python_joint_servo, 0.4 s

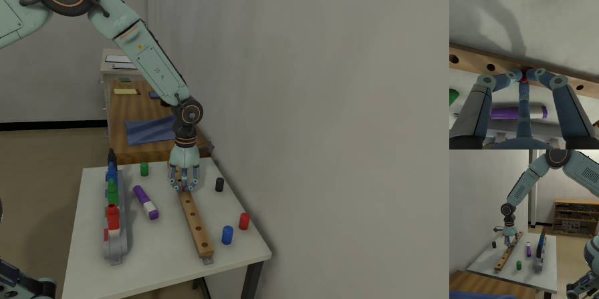R joints -3 45 91 -1 37 108, 539 32 36, 1 -1 -100, -24 -97 0, 10, tips 0 -12 146, 10 6 147, -12 7 146. Torso joints 289. Base. Camera 375 -611 519, 36 81 -46, 93 -35 11
arm.servo_j([-0.060, 0.784, 1.580, -0.021, 0.647, 1.893])
arm.gripper.move(0.010)
arm.move_thumb(0.000, -0.012, 0.146)
arm.move_index(0.010, 0.006, 0.147)
arm.move_middle(-0.012, 0.007, 0.146)
torso.move(0.289)
base.move(0.000, 0.000, 0.000)

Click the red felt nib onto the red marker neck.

arm.gripper.move(0.000)
arm.move_thumb(0.000, -0.003, 0.142)
arm.move_index(-0.003, -0.001, 0.139)
arm.move_middle(0.000, 0.000, 0.139)
